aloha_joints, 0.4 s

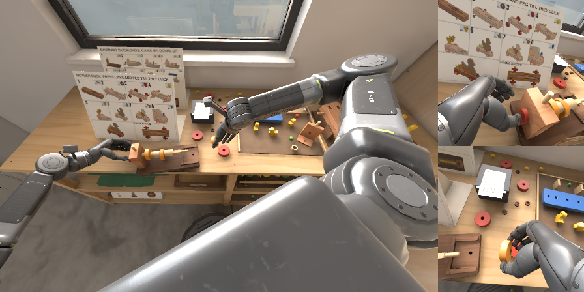R joints 91 60 -111 129 53 -68 133, 383 -191 101, -3 49 -87, 67 -64 -38, 43, tips 15 16 125, 21 75 126, 4 72 125, -12 67 122, -28 70 109. L joints 43 44 -53 78 107 -44 0, 522 152 65, -23 -71 -66, -95 30 0, 40, tips 15 -19 124, 21 -75 125, 4 -75 125, -12 -75 122, -27 -77 110. Torso joints 324. Base. Head -27 55. Camera 65 -32 602, 49 -26 -83, -46 -89 1
[0.755, 0.772, -0.917, 1.364, 1.875, -0.761, -0.008, 0.42, 0.015, -0.019, 0.124, 0.021, -0.075, 0.125, 0.004, -0.075, 0.125, -0.012, -0.075, 0.122, -0.027, -0.077, 0.110, 1.588, 1.041, -1.938, 2.258, 0.930, -1.187, 2.321, 0.45, 0.015, 0.016, 0.125, 0.021, 0.075, 0.126, 0.004, 0.072, 0.125, -0.012, 0.067, 0.122, -0.028, 0.070, 0.109, 0.324, 0.000, 0.000, 0.000, -0.475, 0.968]

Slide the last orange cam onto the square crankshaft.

[0.754, 0.772, -0.918, 1.366, 1.874, -0.757, -0.005, 0.41, 0.017, -0.020, 0.125, 0.022, -0.074, 0.125, 0.004, -0.075, 0.125, -0.012, -0.076, 0.122, -0.027, -0.077, 0.110, 1.401, 0.974, -1.920, 2.223, 0.510, -0.938, 2.473, 0.29, 0.015, 0.018, 0.124, 0.021, 0.072, 0.126, 0.004, 0.072, 0.125, -0.012, 0.067, 0.122, -0.028, 0.069, 0.109, 0.324, 0.000, 0.000, 0.000, -0.476, 0.967]
